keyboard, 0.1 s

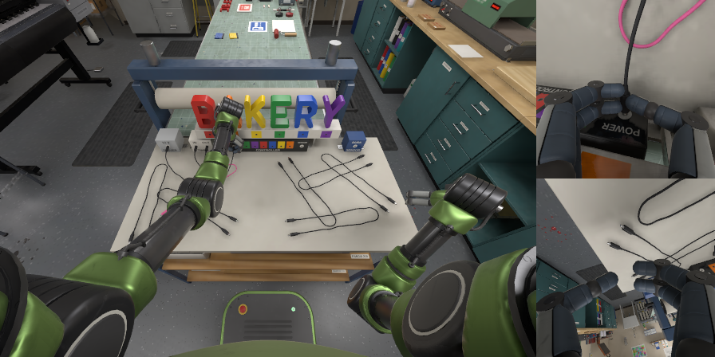R 480 584 319, -12 87 48, -98 -19 10, 17, tips 0 -17 129, 12 17 131, -12 16 130. L -155 687 631, 22 98 5, -97 21 9, 1, tips 0 9 125, 12 -10 130, -12 -10 130. Base. Head 0 55. Camera 720, 0 82 57, 100 0 0

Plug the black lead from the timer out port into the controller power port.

L> w1 x1
